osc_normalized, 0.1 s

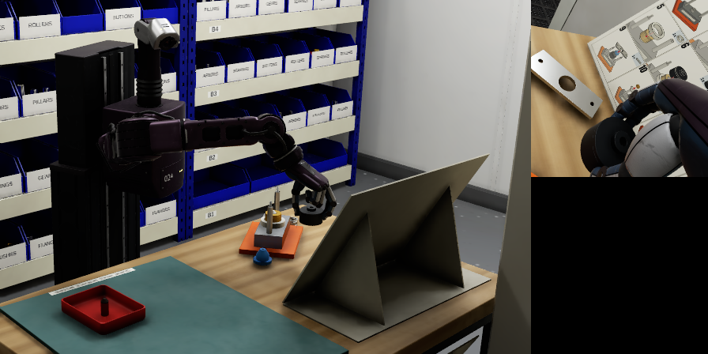R 582 -230 110, 0 0 -100, 97 25 0, 43, tips 13 10 104, 20 66 105, 5 66 105, -8 34 51, -18 33 46. Base. Camera 1176 -1876 759, -37 87 -31, 91 40 4

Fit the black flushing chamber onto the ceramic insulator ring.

[-0.120, 0.056, 0.019, 0.000, 0.000, 0.000, 0.29, 0.000, 0.000, 0.000, 0.000, 0.000, 0.000, 0.000, 0.000, 0.000, 0.000, 0.000, 0.000, 0.000, 0.000, 0.000, 0.000, 0.000, 0.000]
